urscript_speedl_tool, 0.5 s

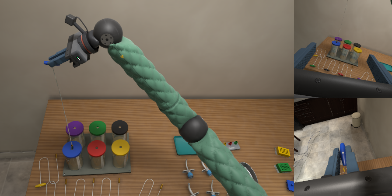R -249 497 594, -85 52 -10, -11 0 99, 13. L -110 793 38, -23 7 97, 97 -4 23, 110. Camera 1215, 8 73 68, 99 -11 0

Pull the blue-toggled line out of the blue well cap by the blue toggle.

speedl(in_tool([0.068, -0.001, -0.042, 0.00, 0.01, -0.01]), a=5) # right
rq_move(255) # right
speedl(in_tool([0.000, 0.000, 0.000, 0.00, 0.00, 0.00]), a=5) # left
rq_move(0) # left
